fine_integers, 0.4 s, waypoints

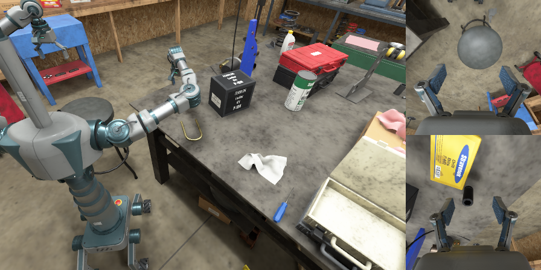R 542 -502 1020, 15 -9 -98, 45 89 -1, 72. L 478 107 1223, 0 0 -100, 0 100 0, 96. Base. Camera -575 -454 1728, 68 -14 -72, -13 -99 6
54191,-50209,102048,6907,28907,-753,7199,47780,10661,122267,2,-31409,-36,9600,0,0,0

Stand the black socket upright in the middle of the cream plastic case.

54623,-52413,100295,7601,28482,-919,7199,47770,10693,122262,1,-31402,-51,9600,2,-11,-1
